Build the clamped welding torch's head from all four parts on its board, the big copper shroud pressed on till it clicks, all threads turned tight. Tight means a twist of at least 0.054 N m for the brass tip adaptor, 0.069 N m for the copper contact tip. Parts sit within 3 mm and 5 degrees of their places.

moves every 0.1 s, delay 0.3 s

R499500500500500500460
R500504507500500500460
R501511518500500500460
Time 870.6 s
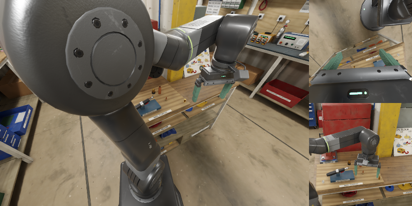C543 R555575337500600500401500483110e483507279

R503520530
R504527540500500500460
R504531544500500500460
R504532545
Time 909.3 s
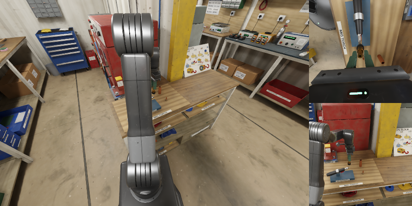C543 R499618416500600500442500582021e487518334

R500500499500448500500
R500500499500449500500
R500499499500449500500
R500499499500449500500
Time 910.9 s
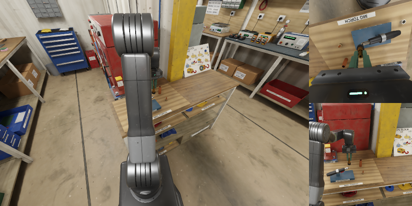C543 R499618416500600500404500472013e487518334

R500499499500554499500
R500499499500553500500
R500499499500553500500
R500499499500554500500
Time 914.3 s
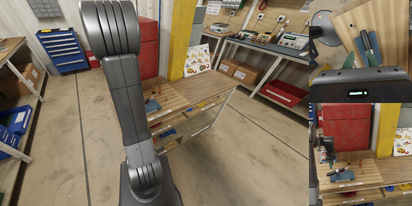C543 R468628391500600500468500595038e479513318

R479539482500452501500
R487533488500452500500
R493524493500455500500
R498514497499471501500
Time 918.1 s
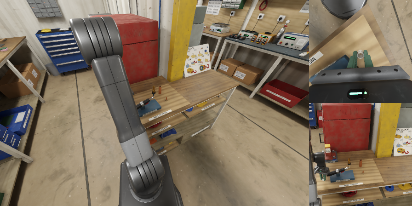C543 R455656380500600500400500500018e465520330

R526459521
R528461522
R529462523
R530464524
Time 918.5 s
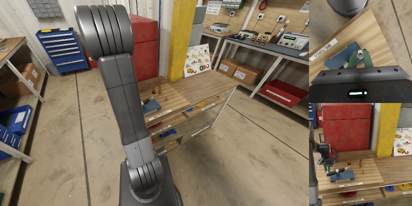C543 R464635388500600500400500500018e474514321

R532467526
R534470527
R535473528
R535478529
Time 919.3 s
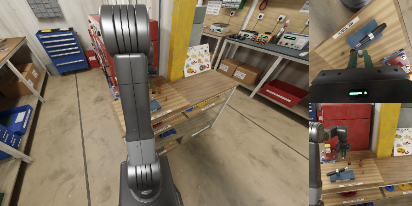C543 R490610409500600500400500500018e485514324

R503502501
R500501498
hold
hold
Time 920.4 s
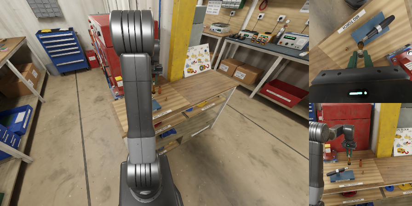C543 R499609416500600500400500500018e488517330

R500506499500507500500
R500511499500515500500
R500511499500519500500
R500507498500519500500
R500505498500519500500
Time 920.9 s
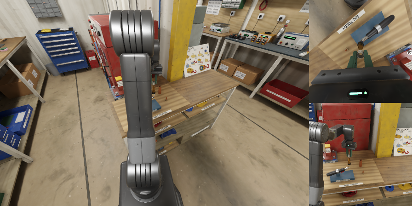C543 R499609416500600500400500501018e487517331

R500505499500519500500
R500505499500518500500
R500503499500518500500
R500501499501519500500
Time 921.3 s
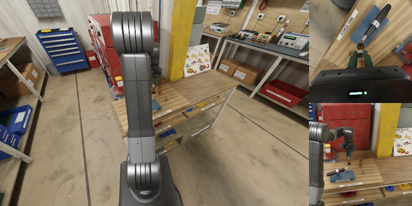C543 R499613416500600499405500532018e487517332

R500500499501519500500
R500500499500518500500
R500500499500518500500
R500502499500519500500
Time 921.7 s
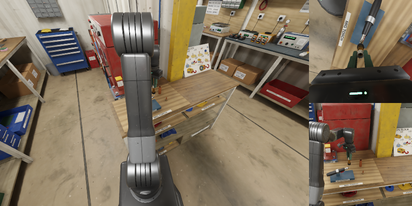C543 R499615416500600499416500554018e487518333

R500502498500518500500
R500501499500511500500
hold
hold
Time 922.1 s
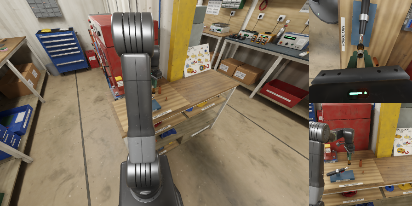C543 R499616416500600499437500577018e487518333

hold
R500503498
R500506498
R500506499
R500504499500500500511
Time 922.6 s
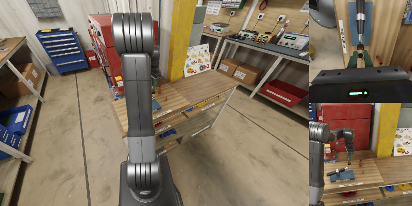C543 R499616416500600499444500583018e487518333

hold
hold
hold
R500500499
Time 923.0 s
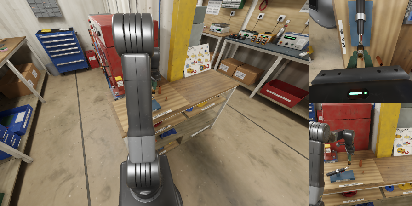C543 R499619416500600499444500583018e487518334

hold
hold
hold
R500486499500492500500
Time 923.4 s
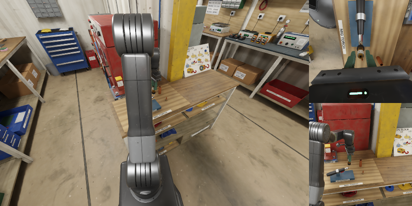C543 R499619416500600499444500583029e487519334

R502473500501484500500
R512469506501481500500
R523476514500482500500
R531499521499482500500
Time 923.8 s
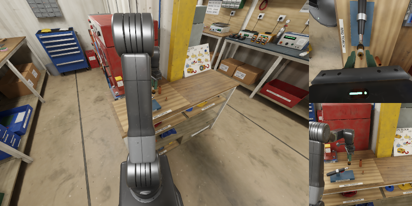C543 R499617416500600499441500581029e487518333

R535521523500481500500
R533536521500481500500
R529540518501481500500
R524544515501481500500
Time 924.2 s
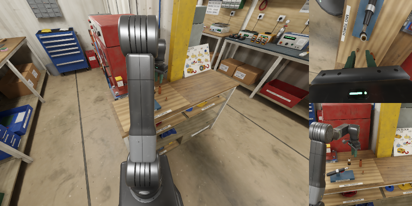C543 R507609422500600500421500561029e491519336

R521547513501482500500
R516548510501482499500
R511546507501481499500
R506537503500481500500
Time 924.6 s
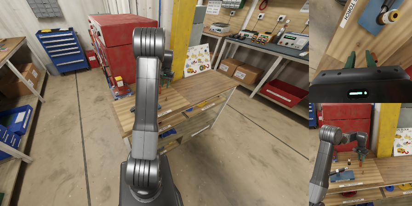C543 R520626430499600500407499537029e496528350

R503527501500483500500
R501515499501489500500
R499506498
R499501499
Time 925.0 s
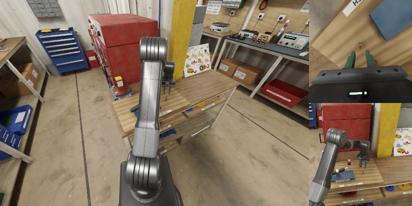C543 R526647434499600499400499506029e500537360

hold
hold
hold
hold
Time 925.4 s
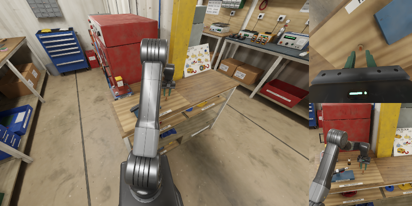C543 R526650434499600500400499500029e500539362

hold
R499499499
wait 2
R499507499
R499516499
R500520499
R500518499500500499500
R500513499
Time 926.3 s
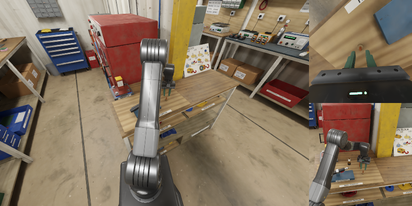C543 R526650434499600500400499500029e500539362

R499507499
hold
R499500499
R499500499500500500471
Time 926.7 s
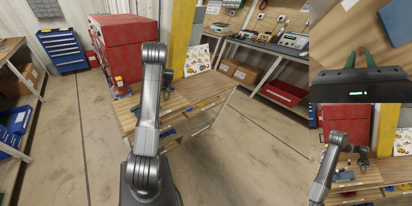C543 R526659434500600500400500500029e500543365

hold
R500499499
hold
hold
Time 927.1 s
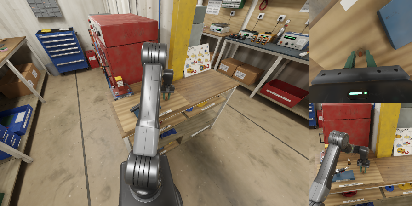C543 R526660434500600500400500500025e500543366

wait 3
R499492499500479500500
R498484499500459500500
R496473497500451500500
R493465494500450500500
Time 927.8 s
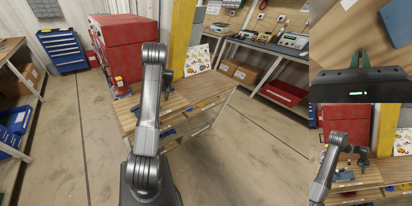C543 R526660434500600500400500500009e500543366

R490458492500450500500
R487455491500450500500
R485454490500450500500
R484454488500450500500
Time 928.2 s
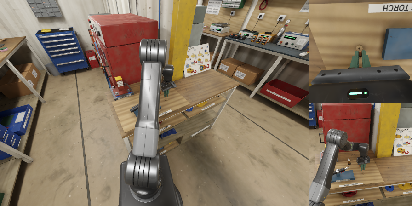C543 R524650433500600500421500438009e499538361

R482455487499450500500
R480457487499450500500
R479458486500450501500
R477460483500450501500
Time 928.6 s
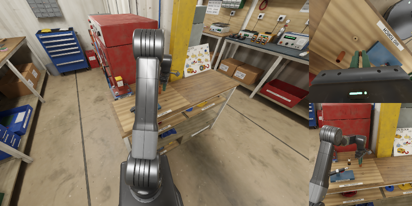C543 R519630429500600500484500401009e495528350

R474466481500450500500
R471473481500450500500
R475486483500450500500
R482498487500453500500
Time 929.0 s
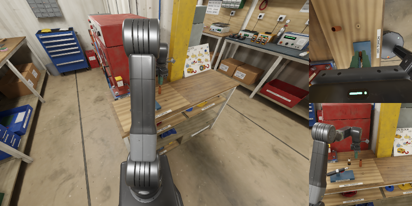C543 R510613423500600500555500416009e491521338

R491503492499471500500
R497503497500489500500
R500502499500498501500
R500500499
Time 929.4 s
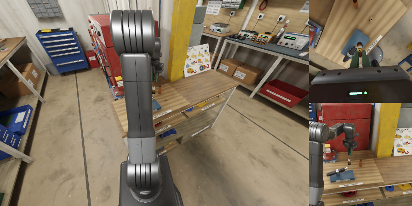C543 R500606417501600500594500466009e488516330

hold
hold
R500505499
R500511499501499500500
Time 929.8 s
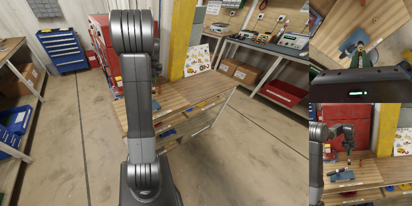C543 R499607416500600499599500484009e487516330

R500511499
R500506499
R500504499
R500504498500504500500
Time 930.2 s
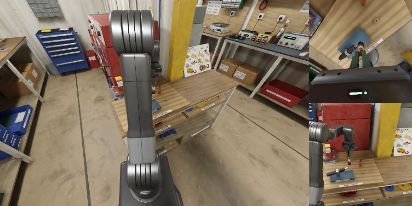C543 R499610416500600500599500484009e487517330

R500503498500523500500
R500502499500544500500
R500501499500554500500
R500501499500557500500
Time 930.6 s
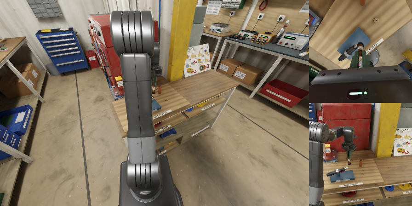C543 R499612416500600500598500482009e487517331

R500501499500557500500
R500501499500557500500
R500501499500557500500
R500501499500557500500
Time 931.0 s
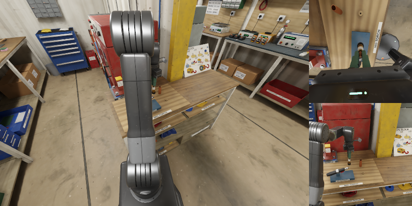C543 R499612416500600500554500416009e487517331

R500501499500557500500
R500501499500558500500
R500501499500558500500
R500501499500557500500
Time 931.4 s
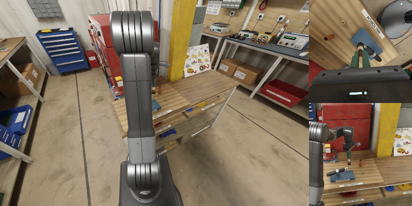C543 R499612416500600500474500403009e487517331

R500501499500557500500
R500501499500557500500
R500500499500557500500
R500500499500557500500
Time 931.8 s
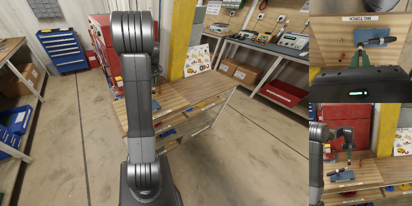C543 R499612416500600500411500455009e487517331

R500500499500557500500
R499500499500557500500
R499500499500557500500
R499500499501556500500
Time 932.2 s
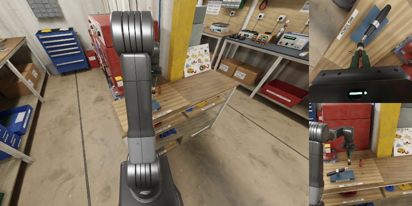C543 R499612416500600500407500537009e487517332

R500500499501556500500
R500500499500557500500
R499500499500557500500
R499500499500557500500
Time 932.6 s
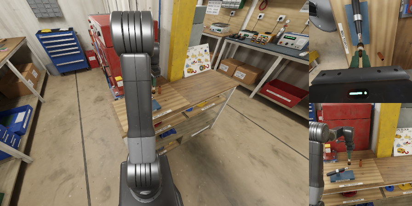C543 R499612416500600500455500589009e487517331

R499500499500556500500
R499500499500556500500
R500500499500557500500
R500500499500553500500
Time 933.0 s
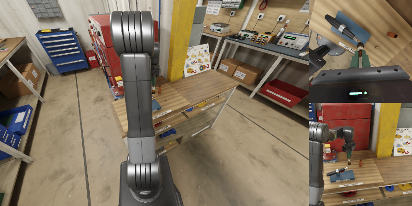C543 R499612416500600500546500589009e487517332

R500500499500533500500
R499500499500512500500
hold
R499500499500500500500
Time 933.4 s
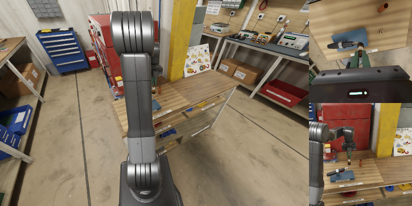C543 R499612416500600500595500531009e487517332

hold
R500500499500500500510
R500500499500500500509
hold
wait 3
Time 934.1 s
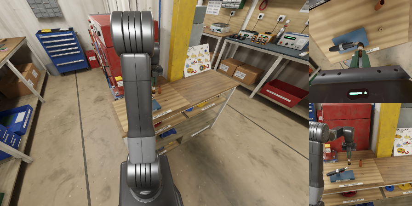C543 R499612416500600500596500527009e487517332

R500499499500496500500
R500499499500477500500
R500499499500456500500
R500499499500446500500
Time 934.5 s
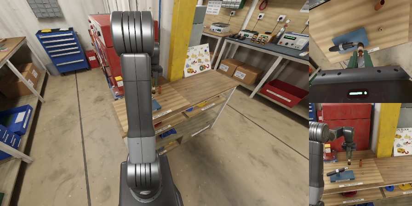C543 R499612416500600500596500527018e487517332

R499499499500444500500
R499499498500443500500
R500499498500443500500
R500499499500443501500
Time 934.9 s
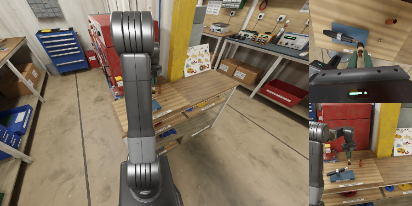C543 R499612416500600500569500572018e487517332

R500500499500444501500
R500500499500444500500
R500499499500443500500
R500499499500443500500
